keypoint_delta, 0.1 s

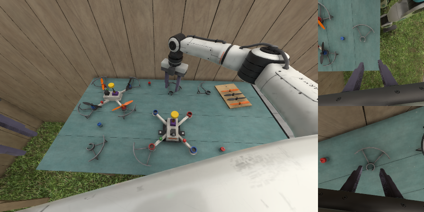R 78 461 483, 0 100 0, 88 0 -47, 55. L -400 317 100, 0 100 0, 9 0 -100, 45. Base. Camera 517, 0 80 60, 100 0 0

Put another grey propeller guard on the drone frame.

R499507499 L500500500500500501500500501 B500500500
